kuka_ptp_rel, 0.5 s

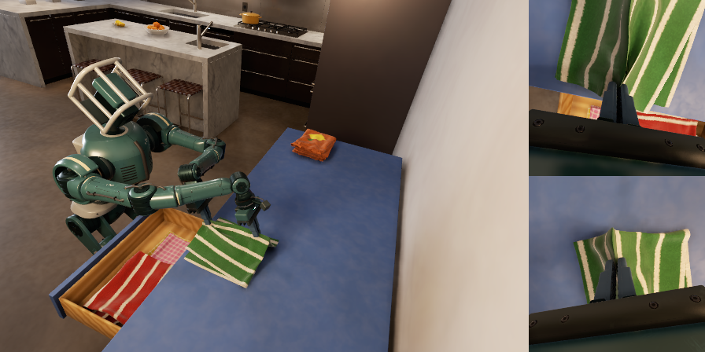R joints 99 5 -88 42 -99 81 37, 682 -74 952, 37 0 -93, 0 -100 0, 5. L joints 90 0 -76 82 -112 101 78, 489 -77 929, 34 1 -94, 0 -100 -1, 4. Torso joints 272. Base. Camera 929 -836 1761, -25 78 -57, 93 37 10

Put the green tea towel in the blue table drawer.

R: PTP_REL {A1 1.08, A2 -0.39, A3 0.38, A4 -0.92, A5 0.44, A6 1.01, A7 -0.66}
R: GRIP(6.7)
L: PTP_REL {A1 2.53, A2 0.18, A3 -0.76, A4 -0.38, A5 2.61, A6 -0.39, A7 0.18}
L: GRIP(3.2)
SET_torso({t1 -6.8})
